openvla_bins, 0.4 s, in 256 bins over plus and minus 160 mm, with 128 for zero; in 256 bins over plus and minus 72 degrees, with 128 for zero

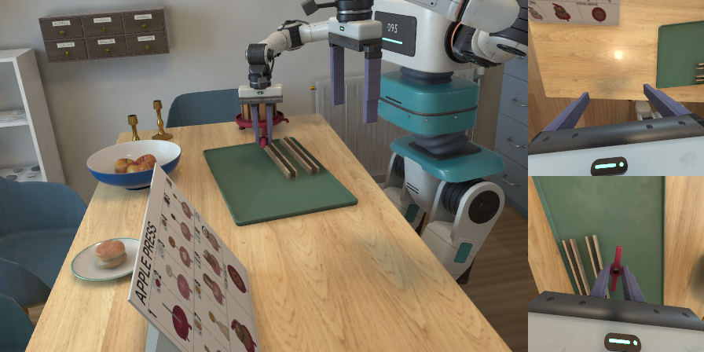R -1 -115 1577, 6 92 39, -100 4 6, 27. L 175 -136 1000, 6 92 40, -30 -36 88, 128. Base. Camera 640, -6 -92 -40

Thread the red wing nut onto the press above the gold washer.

122 74 197 128 128 128 1 128 128 128 128 128 128 255 128 128 128
